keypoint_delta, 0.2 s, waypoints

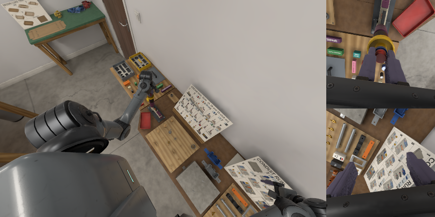R 514 664 -170, 0 100 0, 20 0 98, 94. L -104 756 465, 0 100 0, -80 0 -61, 21. Base. Camera 1054, 0 91 40, 100 0 0

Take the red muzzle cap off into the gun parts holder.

R500500500 L500486499508500506492500494 B500500500
